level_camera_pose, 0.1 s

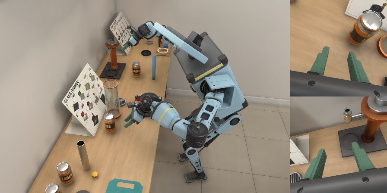R -155 859 1633, -72 69 10, 16 1 99, 53. L -107 1012 1002, -65 76 -1, -1 0 100, 38. Base. Camera 1146, 0 63 78, 100 0 0
R461715658428569510516501599053 L473753501435576499499500600038 B500500500

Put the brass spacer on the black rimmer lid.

R461715659428569511516501599053
